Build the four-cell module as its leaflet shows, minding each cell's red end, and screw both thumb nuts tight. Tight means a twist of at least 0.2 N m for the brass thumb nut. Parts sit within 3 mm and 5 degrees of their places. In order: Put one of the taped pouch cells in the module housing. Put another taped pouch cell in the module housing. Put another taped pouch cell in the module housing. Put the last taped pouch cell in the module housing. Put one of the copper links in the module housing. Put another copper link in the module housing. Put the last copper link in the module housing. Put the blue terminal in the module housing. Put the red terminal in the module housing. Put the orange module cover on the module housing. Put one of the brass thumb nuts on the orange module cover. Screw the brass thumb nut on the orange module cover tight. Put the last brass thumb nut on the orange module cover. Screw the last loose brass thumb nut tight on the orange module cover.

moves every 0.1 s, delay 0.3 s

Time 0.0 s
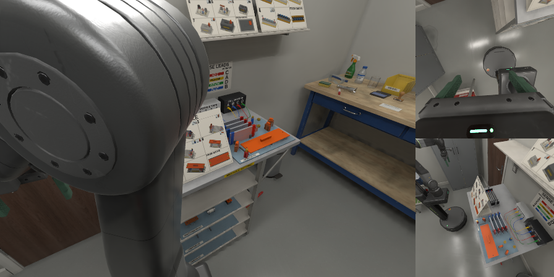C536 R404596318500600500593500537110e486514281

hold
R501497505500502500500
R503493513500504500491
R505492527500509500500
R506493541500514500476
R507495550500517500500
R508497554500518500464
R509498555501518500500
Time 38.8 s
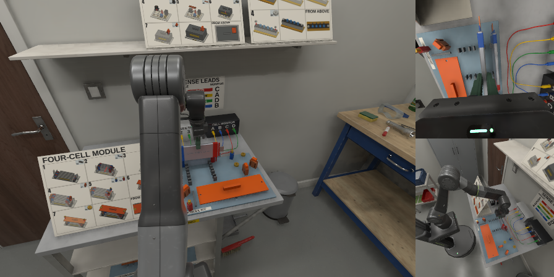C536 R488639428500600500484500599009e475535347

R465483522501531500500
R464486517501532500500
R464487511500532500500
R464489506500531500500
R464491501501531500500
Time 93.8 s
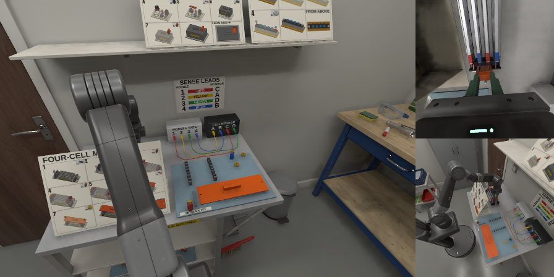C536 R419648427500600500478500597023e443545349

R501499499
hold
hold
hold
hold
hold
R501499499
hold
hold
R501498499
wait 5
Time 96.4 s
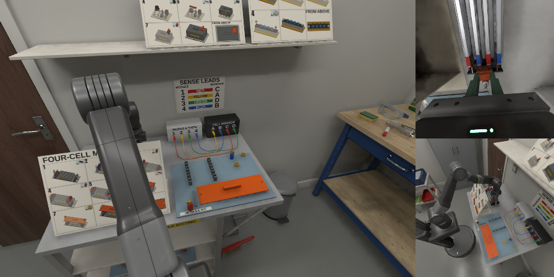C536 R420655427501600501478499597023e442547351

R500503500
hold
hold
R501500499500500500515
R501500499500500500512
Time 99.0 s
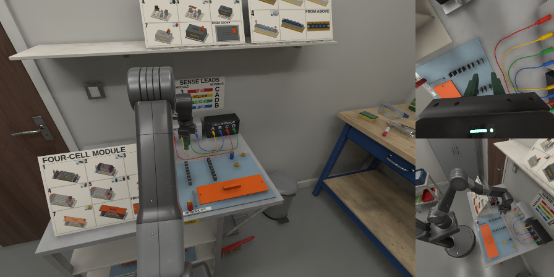C536 R477649438500600500512500599028e470545358

R553505509500509500500
R553505508500509500500
R552507509501509499500
R549508508500509499495
R538508506500507500500
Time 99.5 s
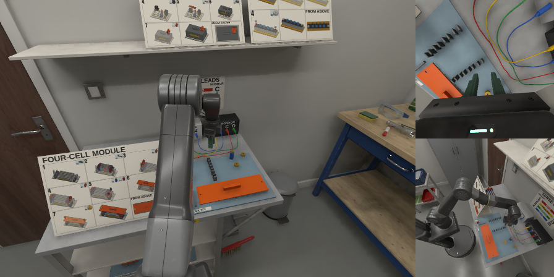C536 R507652444500600500529500596028e485552364

R526507503500505500500
R514504501
R507503500
R502502500
R500501499501501500500
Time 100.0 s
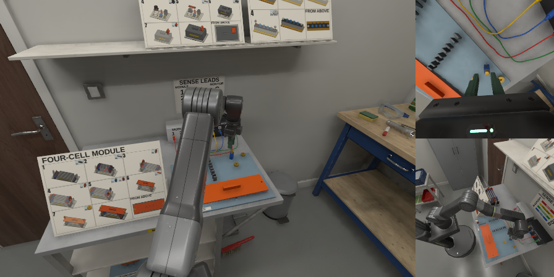C536 R530656448500600500543501591026e497561369

R499500499
hold
hold
hold
hold
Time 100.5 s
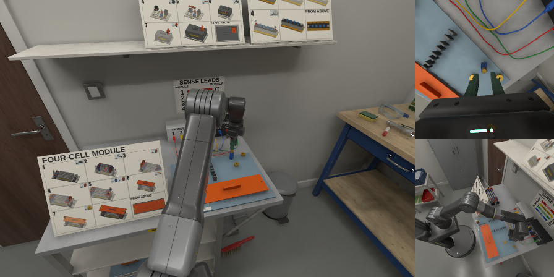C536 R533658449500600500544500590026e498562370

R498499498
hold
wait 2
R499507498
R499516498
R499520498
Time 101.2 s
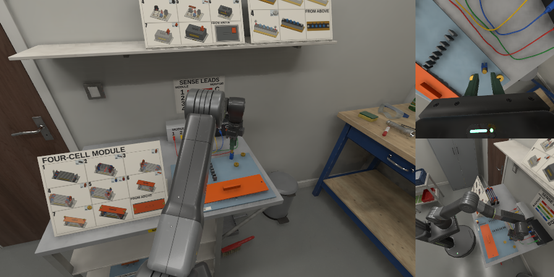C536 R532658449500600500544500590026e498562370

R499517499
R499509498
R499503498
hold
R500499499500500500473
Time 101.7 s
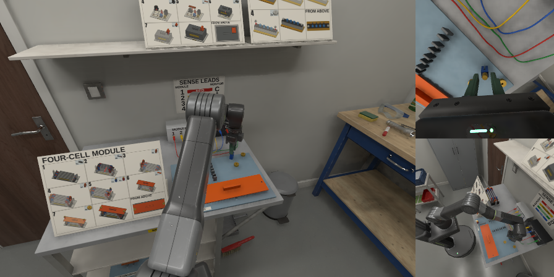C536 R532666448500600500544500590026e498565372

hold
hold
hold
hold
hold
hold
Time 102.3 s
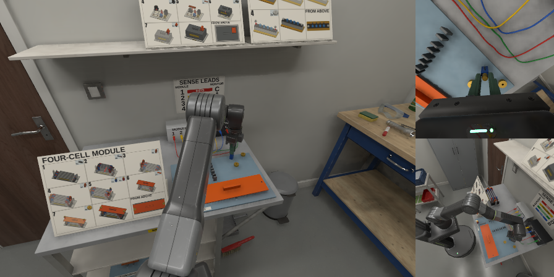C536 R532667448500600500544500590012e498566372

hold
R498490499
R494480499500499500500
R479476497500496500500
R464477495500494500500
R453480495500493500500
R448484494500492500500
R446488494500491500500
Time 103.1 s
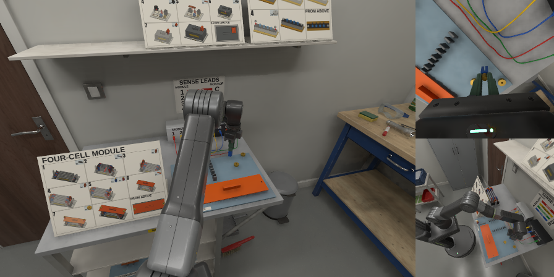C536 R528660448499600500541500591011e496562370

R445490494500491500500
R445492494500491500500
R445493493500490500500
R445494493500490501500
R445495493500491501500
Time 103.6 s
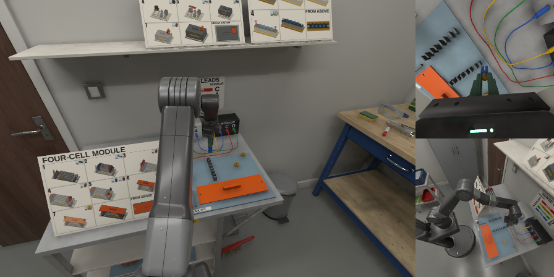C536 R500653446500600500527500596011e481552365

R445495493500491500500
R445495493500490500500
R445496493500490500500
R446497493500491501500
R446498493500491501500
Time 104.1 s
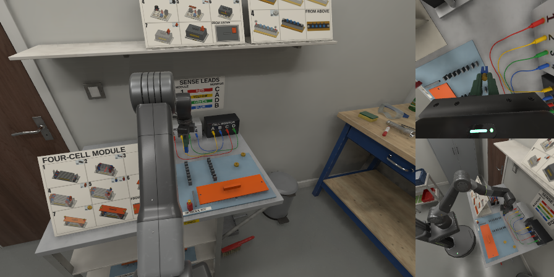C536 R470650442500600500509500600011e466548360

R445498492500490500500
R445498492500490500500
R448498493500491501500
R458499494500493501500
R469499495500495500500
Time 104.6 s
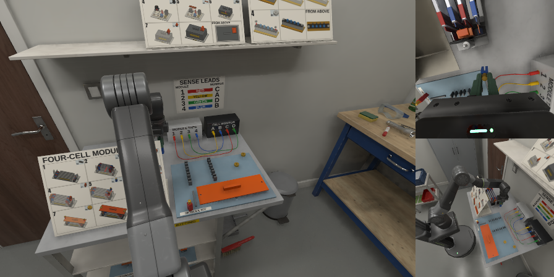C536 R440649439500600500490500599011e452548357

R481499497
R490499498
R496499498
R498499499
hold
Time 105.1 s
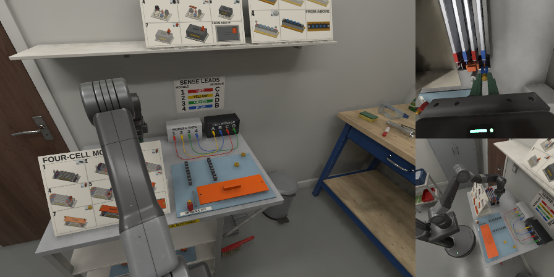C536 R419649436500600500478500598011e442551355

hold
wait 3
R502499499
hold
hold
R501500499
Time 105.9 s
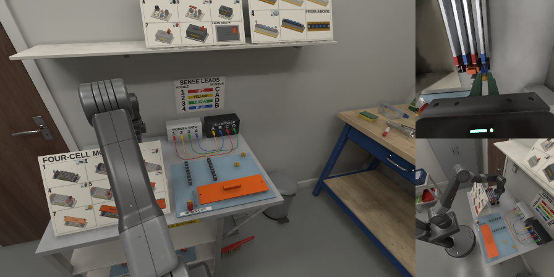C536 R417649436500600500478500598011e441551355

hold
hold
hold
hold
hold
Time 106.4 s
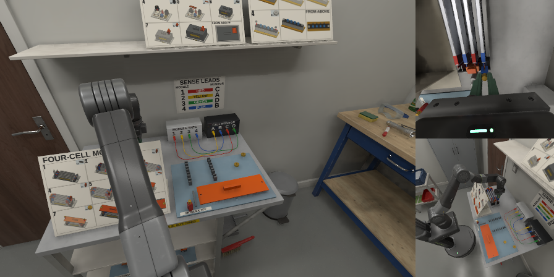C536 R418649436500600500478500598011e441551355

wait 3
R499504498500499500500
R498510498499499499500
R499514499
R500515499
R502514499
R502512499
R501510500
R500507500
